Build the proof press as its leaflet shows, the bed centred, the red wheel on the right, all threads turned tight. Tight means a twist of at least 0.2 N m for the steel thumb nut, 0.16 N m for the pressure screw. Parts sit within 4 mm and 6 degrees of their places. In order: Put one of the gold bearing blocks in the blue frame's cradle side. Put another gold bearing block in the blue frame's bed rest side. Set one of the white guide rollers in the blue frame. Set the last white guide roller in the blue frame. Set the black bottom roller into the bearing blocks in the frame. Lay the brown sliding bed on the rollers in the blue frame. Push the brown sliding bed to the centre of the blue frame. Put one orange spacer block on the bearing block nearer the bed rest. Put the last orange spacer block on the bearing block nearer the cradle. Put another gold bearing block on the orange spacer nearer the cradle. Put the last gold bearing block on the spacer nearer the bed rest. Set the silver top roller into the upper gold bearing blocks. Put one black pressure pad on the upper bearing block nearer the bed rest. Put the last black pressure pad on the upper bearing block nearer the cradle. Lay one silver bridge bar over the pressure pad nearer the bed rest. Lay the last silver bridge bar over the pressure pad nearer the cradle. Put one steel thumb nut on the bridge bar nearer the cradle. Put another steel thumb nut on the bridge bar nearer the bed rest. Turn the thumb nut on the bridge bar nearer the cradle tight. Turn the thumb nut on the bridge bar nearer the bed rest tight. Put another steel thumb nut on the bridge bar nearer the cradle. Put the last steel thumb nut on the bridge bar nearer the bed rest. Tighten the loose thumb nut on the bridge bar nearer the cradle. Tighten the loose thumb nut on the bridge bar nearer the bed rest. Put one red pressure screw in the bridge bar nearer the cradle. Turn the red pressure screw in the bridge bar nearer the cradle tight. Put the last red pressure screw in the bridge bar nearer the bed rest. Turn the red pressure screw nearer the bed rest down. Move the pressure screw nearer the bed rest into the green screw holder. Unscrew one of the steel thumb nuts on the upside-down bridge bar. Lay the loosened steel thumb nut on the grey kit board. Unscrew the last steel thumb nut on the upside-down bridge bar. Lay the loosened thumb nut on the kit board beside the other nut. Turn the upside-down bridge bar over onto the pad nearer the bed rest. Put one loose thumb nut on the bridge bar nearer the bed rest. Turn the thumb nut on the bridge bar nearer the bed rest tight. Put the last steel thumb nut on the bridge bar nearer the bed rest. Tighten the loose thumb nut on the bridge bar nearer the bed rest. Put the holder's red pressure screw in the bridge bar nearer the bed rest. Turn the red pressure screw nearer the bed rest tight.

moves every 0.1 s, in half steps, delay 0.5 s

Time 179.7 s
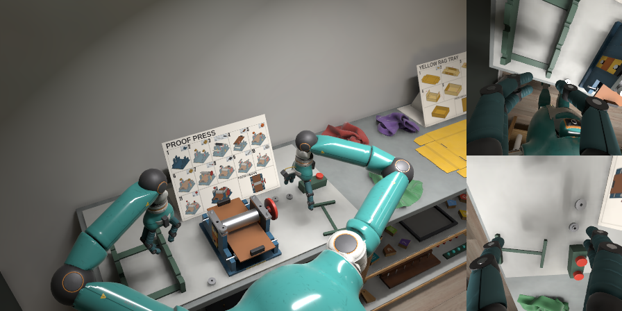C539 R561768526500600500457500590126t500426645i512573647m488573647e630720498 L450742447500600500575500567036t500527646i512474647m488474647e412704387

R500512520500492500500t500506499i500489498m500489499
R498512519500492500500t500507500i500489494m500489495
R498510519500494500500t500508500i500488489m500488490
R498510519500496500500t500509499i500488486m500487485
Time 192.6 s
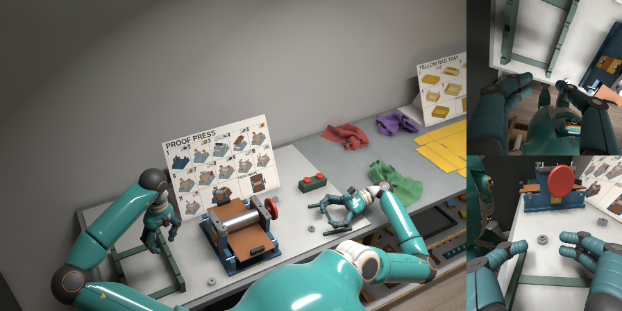C539 R583780510412537472469498595046t500467631i512530631m488530631e654783459 L450742448500600500575500567036t500527646i512474647m488474647e412704387

R473482492528500422500
R475482493525500428500
R485490495514500456500
R496496500505500485500
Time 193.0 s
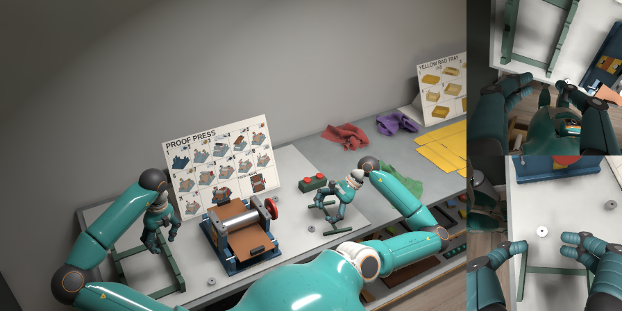C539 R579777508445582482467499594046t500468630i512531631m488531631e659762467 L450742448500600499575500567036t500527646i512474647m488474647e412705387

R502500501
hold
R498504499t500504500i500496500m500496500
R493528492499504502500t500505499i500498499m500498499
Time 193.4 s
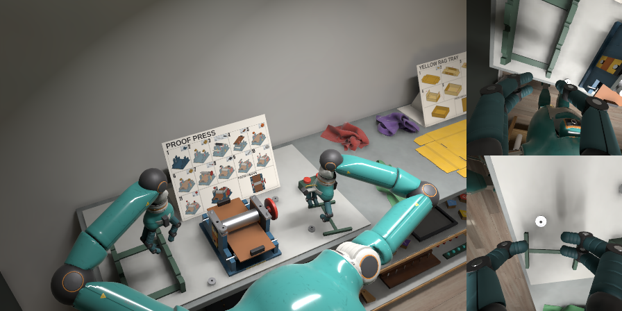C539 R575774507498600499465500594046t500468630i512531631m488531631e648731484 L450742448500600500575500567036t500527646i512474647m488474647e412704387

R488556488499510502500t500503500i500497500m500497500
R488570488499512502500t500503499i500498499m500498499
R490570489499510502500t500506498i500495499m500495499
R493554492499508502500t500500499i500499500m500499500
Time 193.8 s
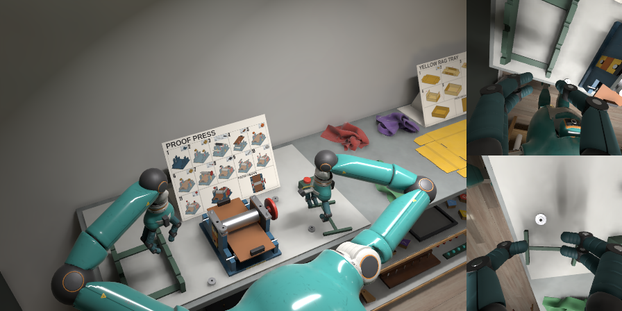C539 R575774507500600500466500594045t500468630i512531631m488531631e645727486 L450742448500600500575500567036t500527646i512474647m488474647e412705387

R497536496t500498501i500500501
R499524497
R501518498
R500510500
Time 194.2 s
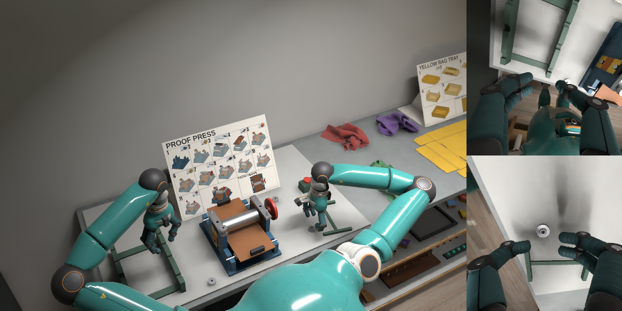C539 R573786505500600500472500596038t500473629i512528630m488527630e645728486 L450742448500600500575500567036t500527646i512474647m488474647e412705387

hold
hold
Rt500509500i500492500m500492500
Rt500512500i500488500m500489500
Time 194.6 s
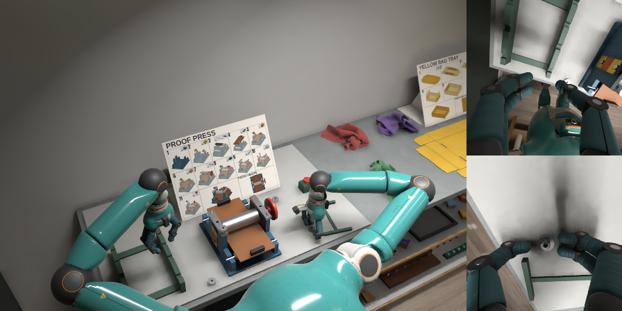C539 R572794504499600499475500597037t500472629i512527631m488526630e645727486 L450742448500600500575500567036t500527646i512474647m488474647e412705387

Ri500488500m500488500
Rt500508500i500495500m500495500
Rt500494500m500500501 L500500500
Rt500496499i500500499m500498499
Rt500499498i500497498m500496498
Rt500506498i500494498m500493498
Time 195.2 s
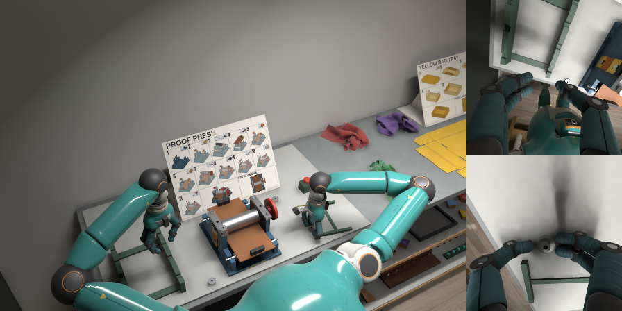C539 R572794504499600500475500597026t500478629i512521630m488521630e645728486 L450742448500600500575500567036t500527646i512474647m488474647e412705387

Rt500506498
Ri500495499
R500500500t500505498i500494498m500494498
hold
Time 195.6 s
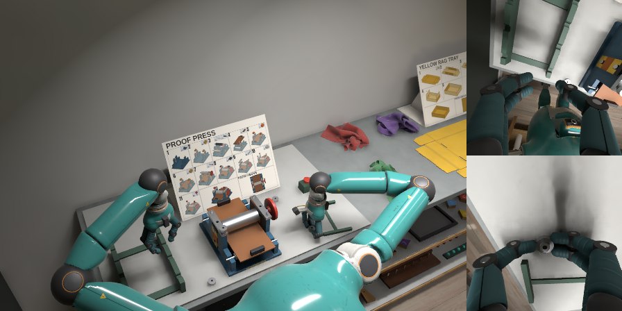C539 R572794504499600500475500597021t500479629i512516630m488517630e645728486 L450742447500600500575500567036t500527646i512474647m488474647e412705387

R500492500
R500474500
R502466510
R505470527
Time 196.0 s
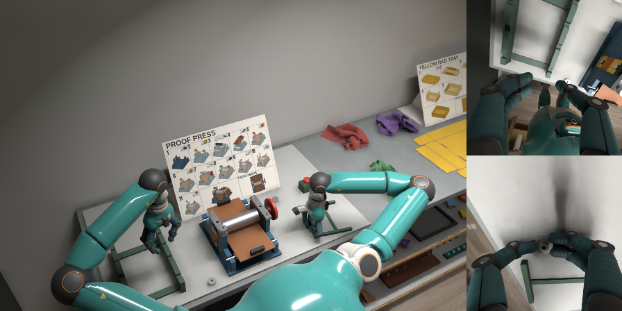C539 R572795504499600500475500597017t500480628i512514630m488515630e645727486 L450742447500600500575500567036t500527646i512474647m488474647e412705387

R510480553
R516490583
R520498598
R520498598
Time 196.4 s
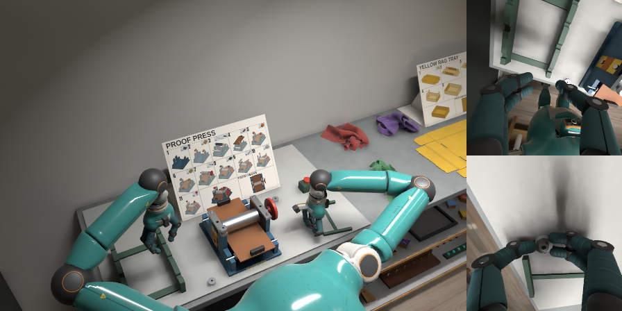C539 R572791504499600500475500597017t500480629i512514630m488515630e645728486 L450742448500600500575500567036t500527646i512474647m488474647e412705387

R515504580
R509512551
R506514525
hold
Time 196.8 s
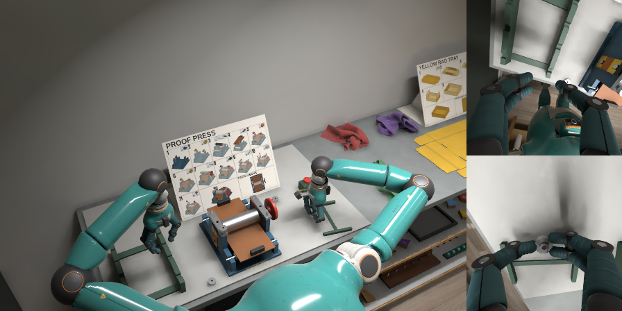C539 R575787518499600499475501597016t500481628i512513630m488514630e644727487 L450742448500600500575500567036t500527646i512474647m488474647e412705387

hold
hold
R499506497
R500510496
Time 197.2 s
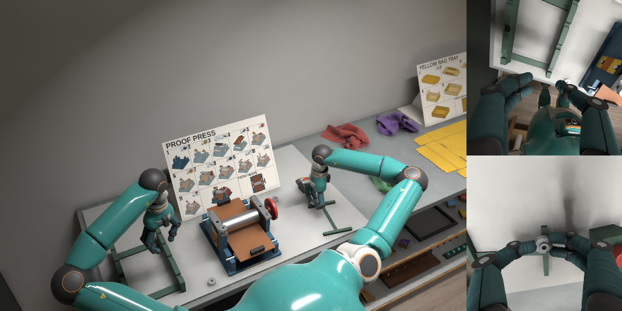C539 R578789533499600499475500597016t500481628i512513630m488514630e639721490 L450742448500600500575500567036t500527646i512474647m488474647e412705387

R502510496
R501508498t500504499i500496498m500496498
Rt500501499i500499499m500499499
Rt500499500i500501500m500501500
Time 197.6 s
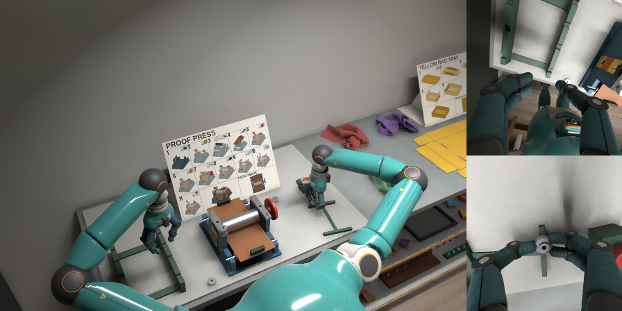C539 R578790534499600500475500597016t500481628i512513630m488514630e638721490 L450742448500600500575500567036t500527646i512474647m488474647e412705387

Rt500498500i500502500m500502500
Rt500497500i500504500m500504500
Rt500496500i500505500m500505500
Rt500496500i500507500m500506500
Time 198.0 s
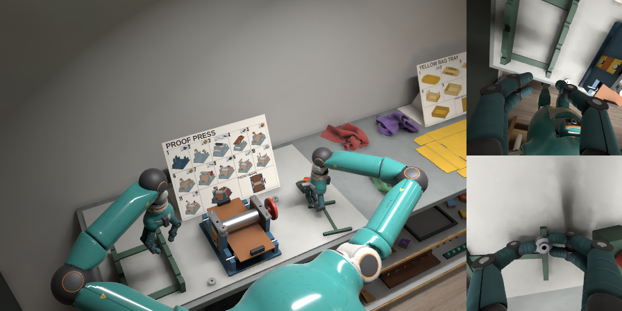C539 R578792533499600500475500597016t500481628i512514630m488515630e639722490 L450742448500600500575500567036t500527646i512474647m488474647e412705387

Rt500499501
hold
hold
hold
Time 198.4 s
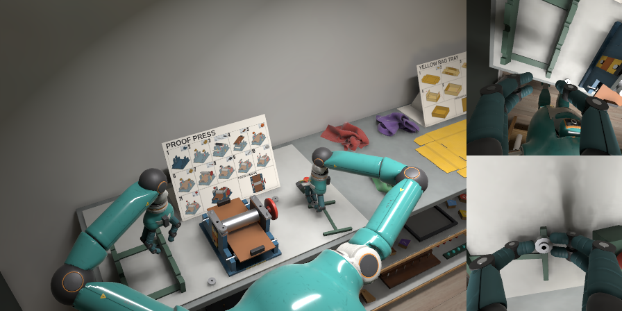C539 R578792533499600500475500597022t500478628i512516630m488517630e639722490 L450742448500600500575500567036t500527646i512474647m488474647e412705387

hold
hold
hold
R500502500
R500506500
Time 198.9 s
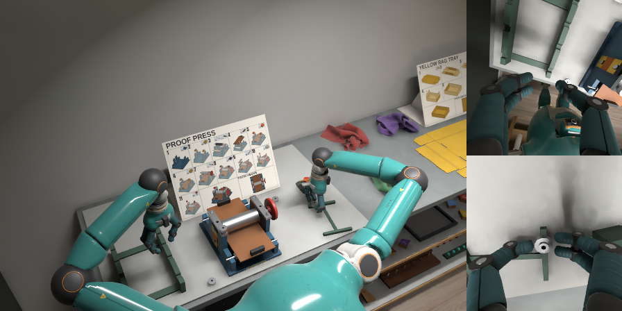C539 R578792533499600500475500597029t500476629i512522630m488522630e639722490 L450742448500600500575500567036t500527646i512474647m488474647e412705387

R500512500
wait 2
R500500500
hold
Rt500506500i500496500m500496500
Ri500495500m500495500
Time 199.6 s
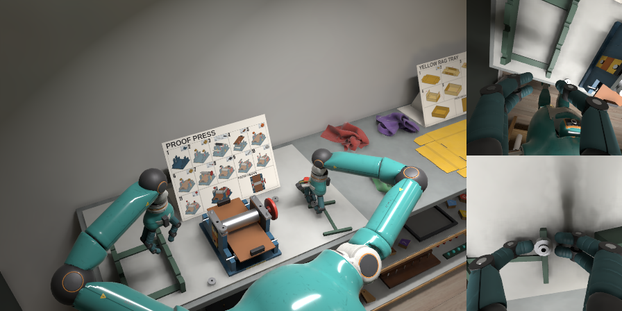C539 R578793533499600500475500597029t500476629i512522630m488522630e638721490 L450742448500600500575500567036t500527646i512474647m488474647e412705387

R501498498
Rt500503500i500495500m500495500
Ri500495500m500495500
Rt500498500i500500499m500499500
Rt500501498i500499499m500499499
Rt500504497i500498498m500498498
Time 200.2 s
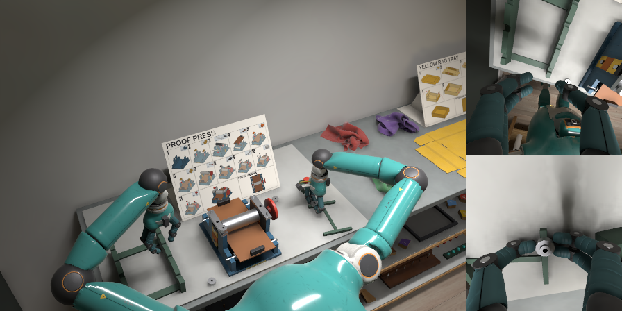C539 R578793533499600500475500597021t500481629i512519630m488519630e638721490 L450742448500600500575500567036t500527646i512474647m488474647e412705387

Rt500506497i500496499m500496498
R502488501
R502474501t500505498i500495499m500495498
R500470500t500505498i500495498
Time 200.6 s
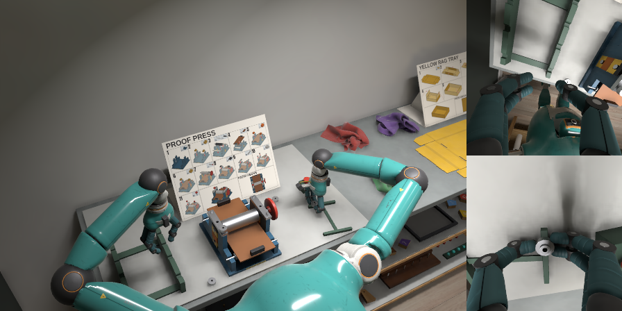C539 R578793533499600500475500597019t500481630i512517630m488516631e639722490 L450742448500600500575500567036t500527646i512474647m488474647e412705387

R501476498m500495498
R500486500i500495498m500495498
Rt500506498
hold
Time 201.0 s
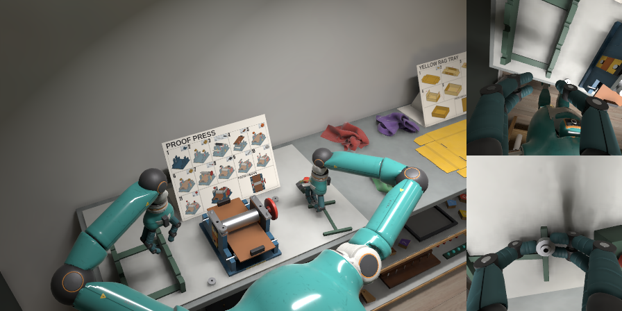C539 R579791533499600500475500597016t500483628i512516630m488516630e639722490 L450742448500600500575500567036t500527646i512474647m488474647e412705387

hold
R488482479496496509500
R474462457490494522500
R462456440485492537500e535534477
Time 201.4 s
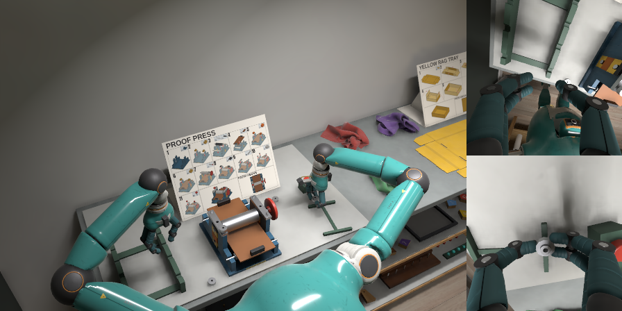C539 R579787533499600500475500597016t500483629i512515630m488515630e640722489 L450742448500600500575500567036t500527646i512474647m488474647e412705387

R454460429481492549500
R453474427481494559500
R451488430481496568500
R448502436479498572500
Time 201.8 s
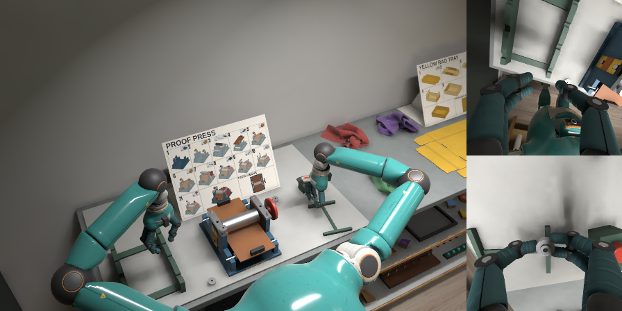C539 R576783528491600496473501596015t500483629i512515630m488516630e642725488 L450742448500600500575500567036t500527646i512474647m488474647e412705387

R446514441479498572500
R441524448477500571500
R440530454478500569500
R450528465482500556500e482628463
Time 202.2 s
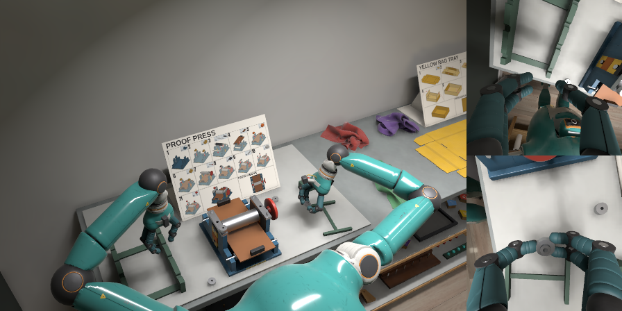C539 R565777514456589484468501595015t500483629i512515630m488516630e650734483 L450742447500600500575500567036t500527646i512474647m488474647e412705387

R462522478487500541500e474610470
R479512488492500521500e482562483
R494504495497500505500e494518495
hold
